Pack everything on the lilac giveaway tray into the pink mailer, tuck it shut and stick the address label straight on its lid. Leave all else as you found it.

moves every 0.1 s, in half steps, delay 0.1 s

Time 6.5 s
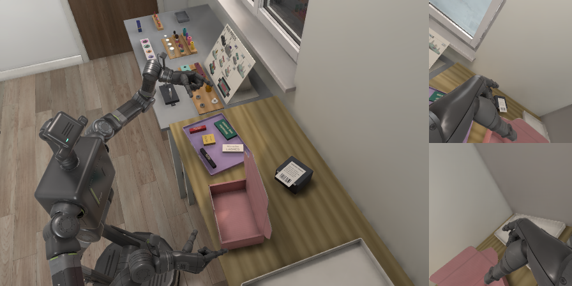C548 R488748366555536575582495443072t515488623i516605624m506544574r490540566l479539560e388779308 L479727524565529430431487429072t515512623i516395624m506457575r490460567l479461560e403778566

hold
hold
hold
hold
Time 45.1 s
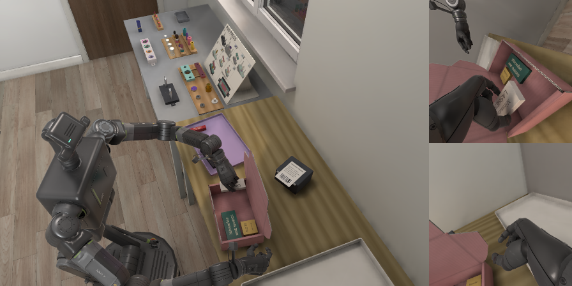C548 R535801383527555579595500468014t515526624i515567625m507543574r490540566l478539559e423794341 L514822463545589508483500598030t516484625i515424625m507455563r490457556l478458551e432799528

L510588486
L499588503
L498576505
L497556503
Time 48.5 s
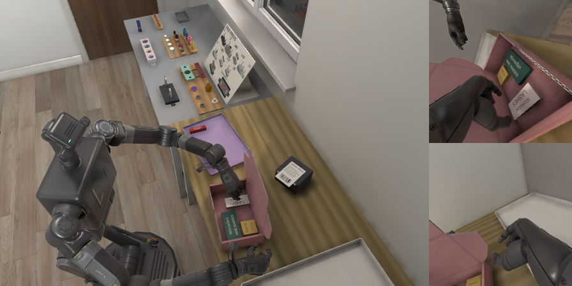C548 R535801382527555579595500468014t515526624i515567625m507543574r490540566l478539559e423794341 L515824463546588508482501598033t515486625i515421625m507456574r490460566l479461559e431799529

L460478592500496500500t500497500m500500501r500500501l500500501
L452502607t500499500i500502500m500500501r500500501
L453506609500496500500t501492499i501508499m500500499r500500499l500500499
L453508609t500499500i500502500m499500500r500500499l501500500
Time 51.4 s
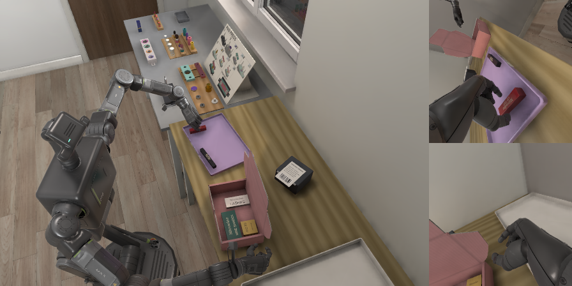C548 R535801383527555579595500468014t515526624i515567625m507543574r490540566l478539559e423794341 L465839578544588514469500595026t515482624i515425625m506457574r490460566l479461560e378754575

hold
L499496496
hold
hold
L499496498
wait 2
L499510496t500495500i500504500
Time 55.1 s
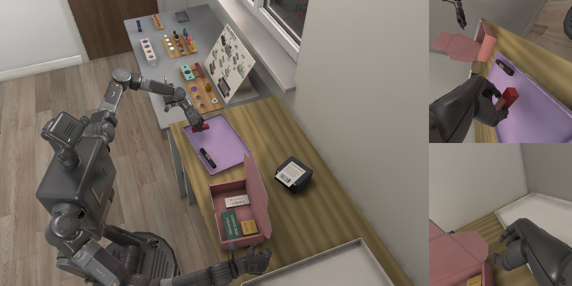C548 R535801383527555579595500468014t515526624i515567625m507543574r490540566l478539559e423794341 L473830562545588514470499596008t515469624i516437625m506455562r490458556l478458551e377753575

L543486397497504499500
L543486397
L545486396500504500500
L544486394
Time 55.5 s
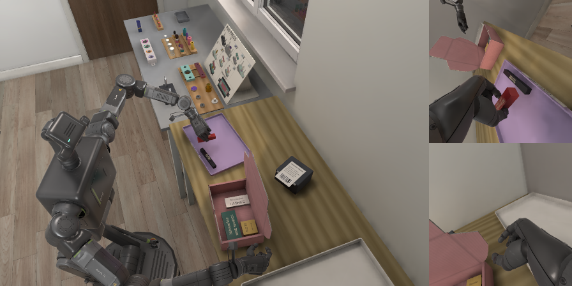C548 R535801383527555579595500468014t515526624i515567625m507543574r490540566l478539559e423794341 L482828542545588512473500596008t515469624i516437625m506455562r490458556l478458551e383766574

L543486397500504500500
L543486397
L543488397499504498500
L542488395
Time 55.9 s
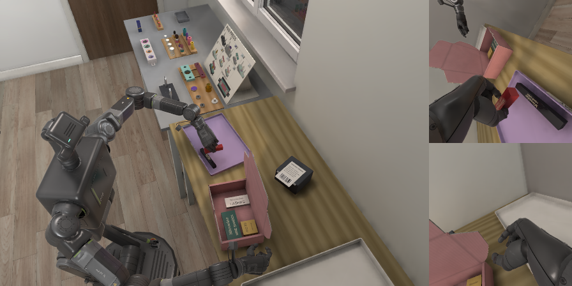C548 R535801383527555579595500468014t515526624i515567625m507543574r490540566l478539559e423794341 L491826521545588511475500597008t515469624i516437625m506455562r490458556l478458551e394780569

L540486395499504498500
L542486395
L543486397500504500500
L543488397500504500500
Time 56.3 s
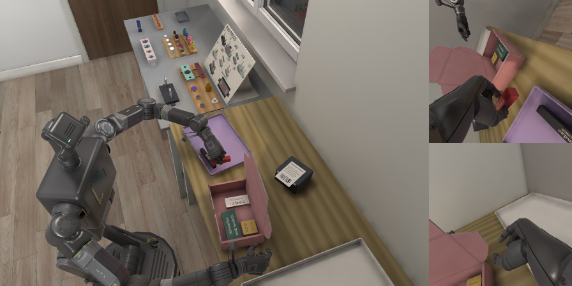C548 R535801383527555579595500468014t515526624i515567625m507543574r490540566l478539559e423794341 L500823501546588510478501597008t515469624i516437625m506455562r490458556l478458551e409789558

L543488397
L541488397499504498500
L541486397
L542488399499504498500
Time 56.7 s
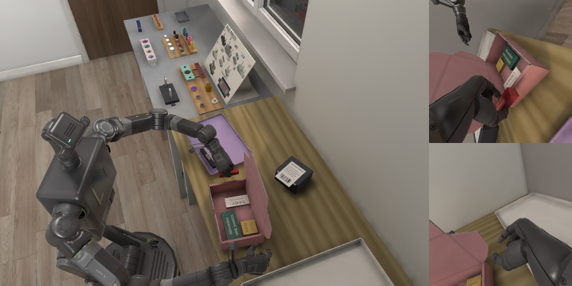C548 R535801383527555579595500468014t515526624i515567625m507543574r490540566l478539559e423794341 L509821480546588509480501598008t515469624i516437625m506455562r490458556l478458551e423793544

L540498402500504500500
L537516409500504500500
L525544437
L512570466
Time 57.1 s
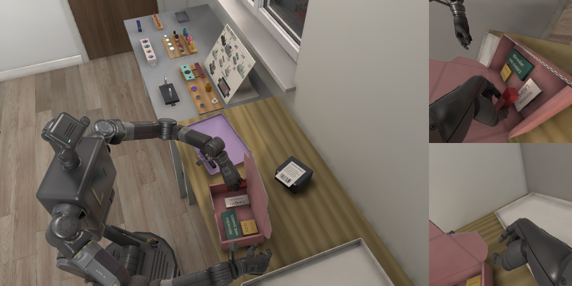C548 R535801382527555579595500468014t515526624i515567625m507543574r490540566l478539559e423794341 L517825463546588508482501598008t515469624i516437625m506455562r490458556l478458551e433795530

L501578491
L498566501
L496550501
L498536501
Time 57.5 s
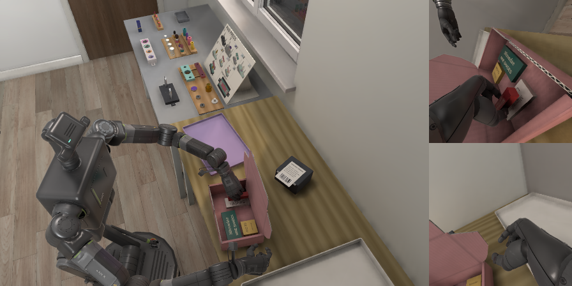C548 R535801383527555579595500468014t515526624i515567625m507543574r490540566l478539559e422794341 L517839461546588508482501598008t515469624i516437625m506455562r490458556l478458551e431801527

L498518501
hold
hold
hold
hold
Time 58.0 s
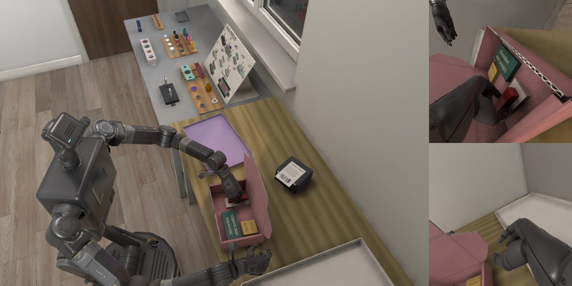C548 R535801383527555579595500468014t515526624i515567625m507543574r490540566l478539559e423794341 L517841461547588508482501598008t515469624i516437625m506455562r490458556l478458551e430802527

hold
L497498503
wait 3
Lt501491498i501510497
L498496501t500497499i500503499
Lt500501500i500499500
L498492501t500501500i500499500
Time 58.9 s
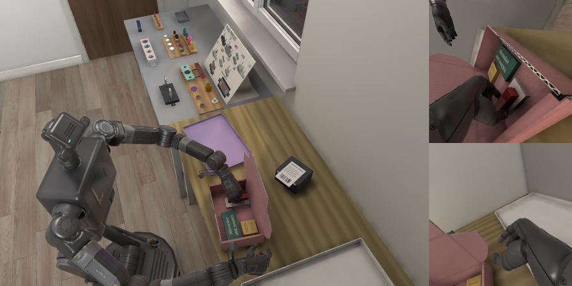C548 R535801383527555579595500468014t515526624i515567625m507543574r490540566l478539559e423794341 L517841462547588508482501598009t515470624i515436625m506455562r490458556l478458551e430802527

L498468501t500502500i500498500
L499436503t500502500i500498500
L496406506t500506500i500494500m500500502r500501501l500501501
L490400514498498501500t500508500i500493500m500501506r501503503l500500503
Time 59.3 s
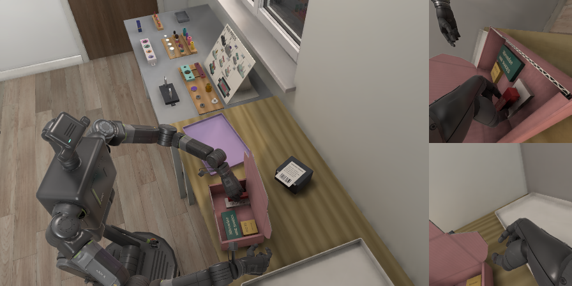C548 R535801383527555579595500468014t515526624i515567625m507543574r490540566l478539559e423794341 L517833462547588508482501598013t515472624i515433625m506455562r490458556l478458551e432798529

L486424522491486503500i500494500m500502507r500502506l500501503
L483462531486474507500m500501507l501502506
L481490536480466511500m500500506
L478498541480466509500r500500502l500500503
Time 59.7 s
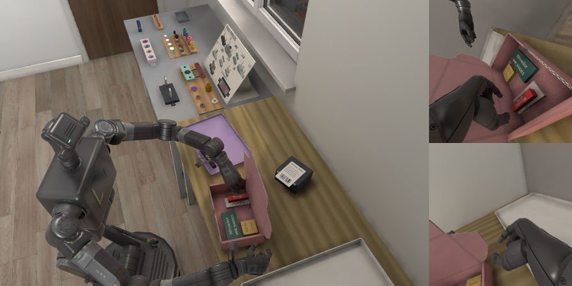C548 R535801383527555579595500468014t515526624i515567625m507543574r490540566l478539559e423794341 L515821467543590507471507595023t515479624i515427625m506457571r490460562l478460556e429796534

L475502544480466509500r500500502l500500502
L473504545480466509500m500500501r500500502
L476504546480464509500r500500502
L476504546480464509500r500500502l501500501e462506536
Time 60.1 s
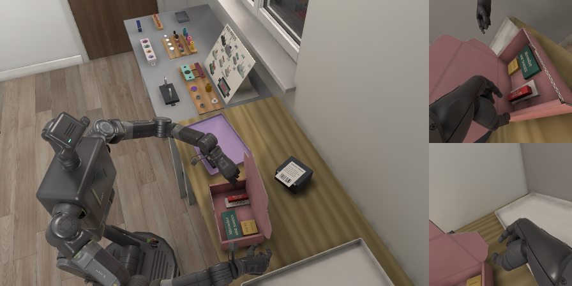C548 R535801383527555579595500468014t515526624i515567625m507543574r490540566l478539559e423794341 L510822475536593503448517584023t515480624i515426625m506457574r490460564l478461559e421799542

L476504546480466511500
L474504547478466510500
L473506545480466509500
L473506545480466509500
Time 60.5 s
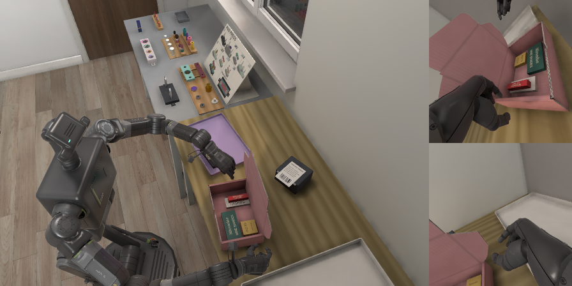C548 R535801383527555579595500468014t515526624i515567625m507543574r490540566l478539559e423794341 L505823484530595497429524566023t515480624i515426625m506457574r490460566l479461560e413801549

L476504546480466511500
L476504546480466511500
L475504544480464509500
L473506545480464509500
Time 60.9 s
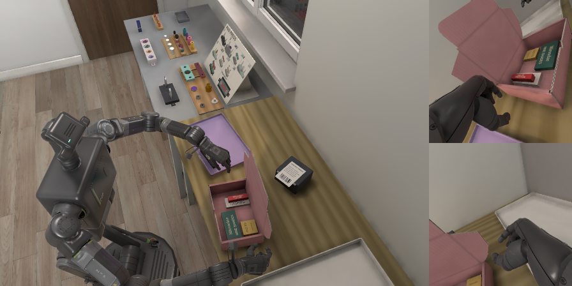C548 R535801383527555579595500468014t515526624i515567625m507543574r490540566l478539559e423794341 L500825493524596490414526544023t515480624i515426625m506457574r490460566l479461560e404802554

L473504545480466509500
L474504547480466511500
L474504547480466509500
L473506545480466509500
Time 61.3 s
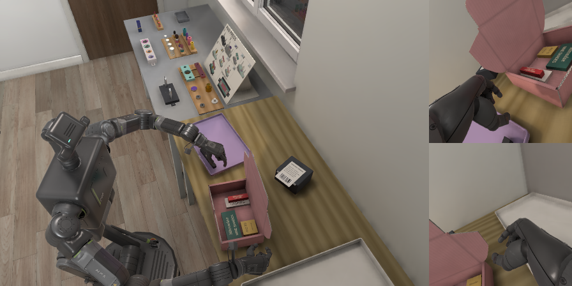C548 R535801383527555579595500468014t515526624i515567625m507543574r490540566l478539559e423794341 L495826502521596482405525518023t515480624i515426625m506457574r490460566l479461560e396802558

L473506545480466509500
L473506545480466511500
L473504545480466511500
L473504545480466511500
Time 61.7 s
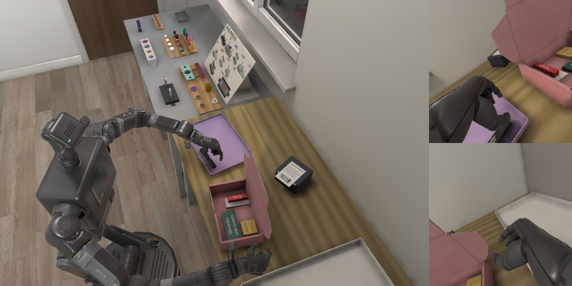C548 R535801383527555579595500468014t515526624i515567625m507543574r490540566l478539559e423794341 L490827511521594473402519492023t515480624i515426625m506457574r490460566l479461560e387801561

L473506545480464509500
L473506545480466509500
L474508543480466511500
L476508540482466510500
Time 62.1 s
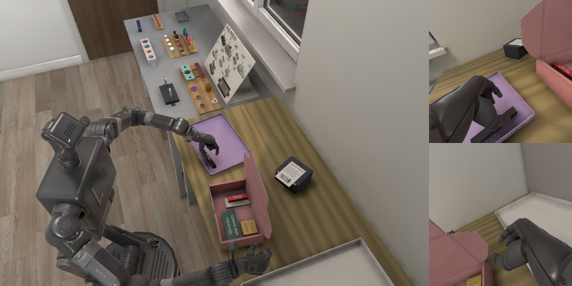C548 R535801383527555579595500468014t515526624i515567625m507543574r490540566l478539559e423794341 L485829520522591465406510467023t515480624i515426625m506457574r490460566l479461560e380801563

L478518535484470508500
L481528530487478506500
L487542517493488504500
L494546506
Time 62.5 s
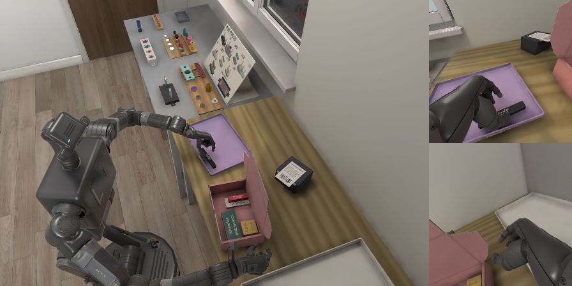C548 R535801383527555579595500468014t515526624i515567625m507543574r490540566l478539559e423794341 L481833526524588460414500449023t515480624i515426625m506457574r490460566l479461560e375803562

L496534501
hold
L497500499
hold
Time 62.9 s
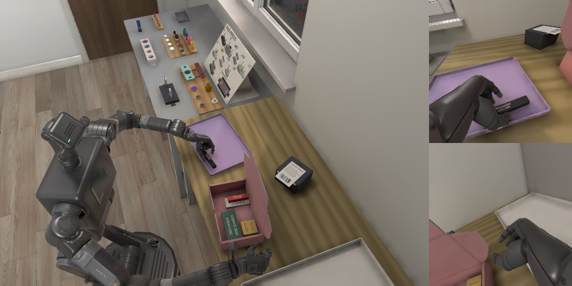C548 R535801383527555579595500468014t515526624i515567625m507543574r490540566l478539559e423794341 L481839527524588460414500449023t515480624i515426625m506457574r490460566l479461560e374805561

hold
hold
hold
L499496496
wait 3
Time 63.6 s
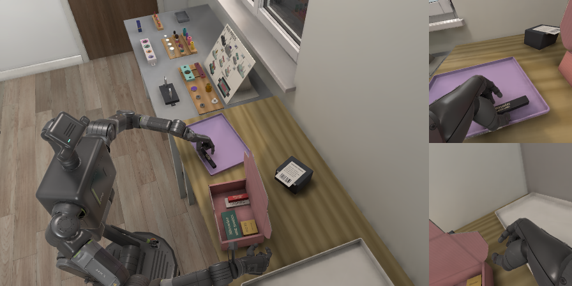C548 R535801383527555579595500468014t515526624i515567625m507543574r490540566l478539559e423794341 L481839527524588460414500449023t515480624i515426625m506457574r490460566l479461560e374805561

L498510501t500498500i500502500
L498522501t500492500i500508500
L498530501t500489500i500512500
L499526498t500490500i500512500
L497516499t500491500i500506500
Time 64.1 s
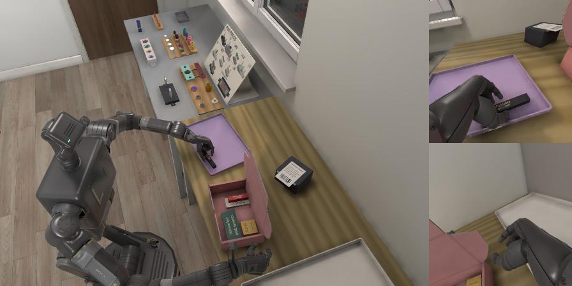C548 R535801383527555579595500468014t515526624i515567625m507543574r490540566l478539559e423794341 L481844527524588460414500449011t515472624i515435626m506457574r490460566l479461560e373808559

L497506499t500498500i500503500
Lt500498499i501505498
Lt500494497i502511496m500500497r500499498l500500498
Lt501488496i503515495r500500497
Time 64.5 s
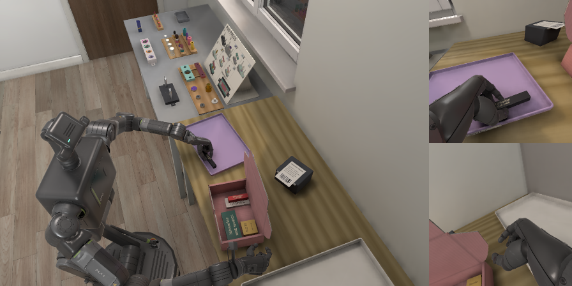C548 R535801383527555579595500468014t515526624i515567625m507543574r490540566l478539559e423794341 L481845527524588460414500449007t515469624i516439625m506457574r490460566l479461560e373808559

Li502513496m500500497r500500497l501500497
Lt501487496m500500497r500500497
Lm500500497r500500497l501499497
Lm500500497
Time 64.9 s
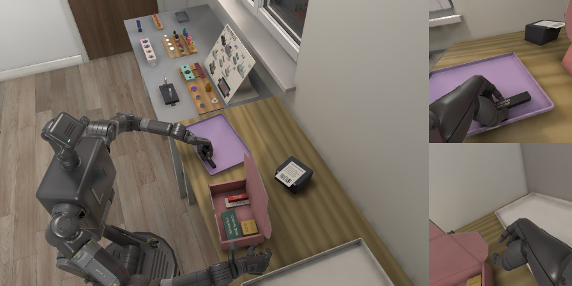C548 R535801383527555579595500468014t515526624i515567625m507543574r490540566l478539559e423794341 L481845527524588460414500449006t516469624i516440625m506457570r490460562l479461556e373808559

Lm500500497r500500497l500500498
Lm500500497l500500498
L497482499
L497454499m500500497r500499498l500499498
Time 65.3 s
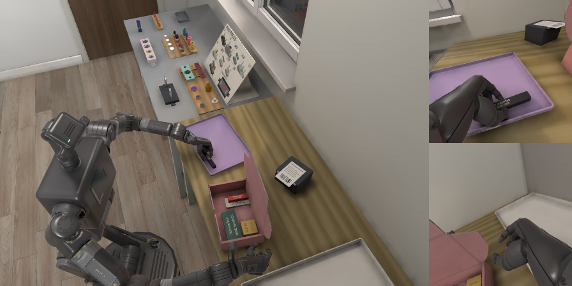C548 R535801383527555579595500468014t515526624i515567625m507543574r490540566l478539559e423794341 L481845527524588460414499449006t516469623i516440625m507456566r490460559l479460553e373808559

L500432500
L500426500
L497446499m500499499r500499499l500499499
L497470499
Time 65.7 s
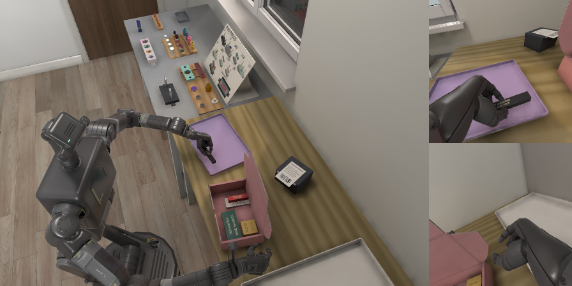C548 R535801383527555579595500468014t515526624i515567625m507543574r490540566l478539559e423794341 L481832527524588460414500449006t515469623i516440625m507456563r490459557l478459552e375803562

hold
Lr499499499
hold
L501496496
L514490480499502498500
L531484462499504498500
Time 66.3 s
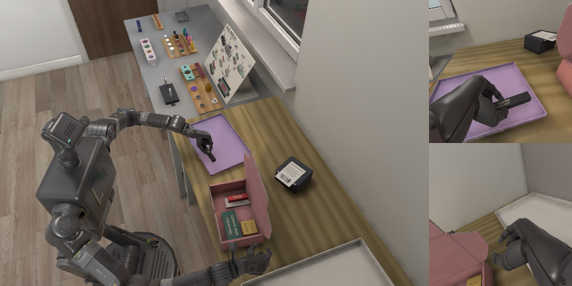C548 R535801383527555579595500468014t515526624i515567625m507543574r490540566l478539559e423794341 L481831527524588460414500449006t515469623i516440625m507455563r490458556l478458551e377803562

L550474441500506500500
L561470426502508499500
L567466418502510499500
L566468414500510500500
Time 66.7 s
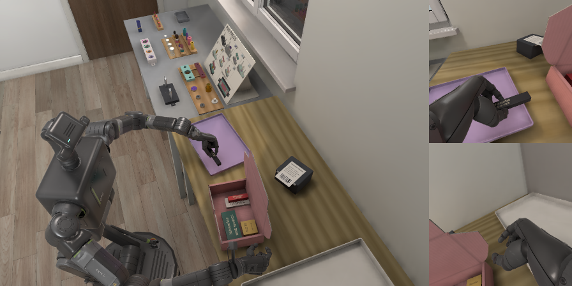C548 R535801383527555579595500468014t515526624i515567625m507543574r490540566l478539559e423794341 L492827515522588459412500453006t515469623i516440625m507455563r490458556l478458551e393807555

L558468408500510500500
L547474404499510498500
L537478397499510498500
L531484394499510498500
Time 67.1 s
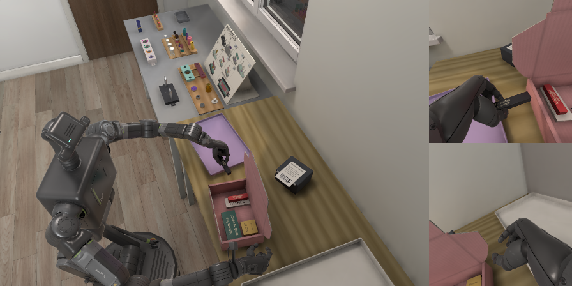C548 R535801383527555579595500468014t515526624i515567625m507543574r490540566l478539559e423794341 L503822496519588457409500459006t515469623i516440625m507455563r490458556l478458551e409810543

L524486390502510499500
L519490390502510499500
L513494390500510500500
L508496387499510498500e543502433
